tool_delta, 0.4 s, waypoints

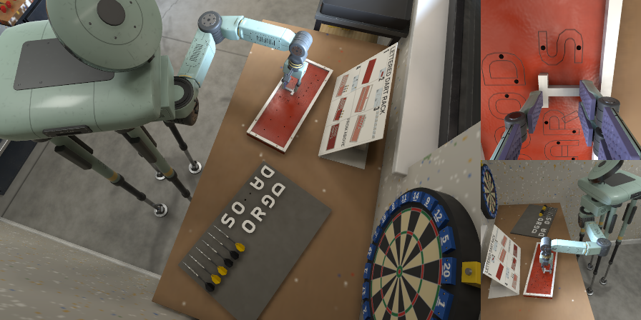R 197 1045 770, -1 100 0, -85 -1 52, 40. Base. Camera 1096, -3 93 37, 100 3 0

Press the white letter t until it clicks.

R500500502500500499494 B500500500
